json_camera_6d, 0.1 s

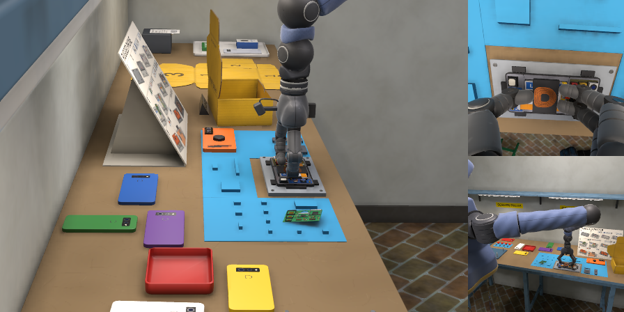R 124 30 1742, -3 95 33, -4 -33 94, 40, tips 0 -32 159, 15 31 160, -15 30 160. Base. Camera 622, 3 -94 -33
{"arm": {"position": [0.124, 0.030, 1.742], "rotation": [-0.999, -0.010, -0.051, -0.045, -0.327, 0.944], "gripper": 0.040, "thumb": [0.000, -0.032, 0.159], "index": [0.015, 0.031, 0.160], "middle": [-0.015, 0.030, 0.160]}, "base": [0.000, 0.000, 0.000]}

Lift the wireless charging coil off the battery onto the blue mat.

{"arm": {"position": [0.124, 0.030, 1.742], "rotation": [-0.999, -0.010, -0.051, -0.045, -0.324, 0.945], "gripper": 0.031, "thumb": [0.000, -0.027, 0.157], "index": [0.015, 0.028, 0.160], "middle": [-0.015, 0.027, 0.159]}, "base": [0.000, 0.000, 0.000]}
